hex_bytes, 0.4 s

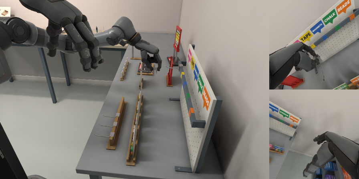R -132 152 381, 0 100 0, 92 0 -39, 96, tips 17 -13 122, 29 106 123, 6 107 125, -18 107 121. L 82 371 787, 16 99 -3, -98 16 10, 0, tips 28 -49 119, 26 -78 125, 6 -35 77, -12 -33 68. Base. Camera 638, 1 53 85, 100 -1 0

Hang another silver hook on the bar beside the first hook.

8008008008008008000008008008008008008008008008008008008007B53B97987FC8237FBFFE800800800800800800800800800800800800800800800
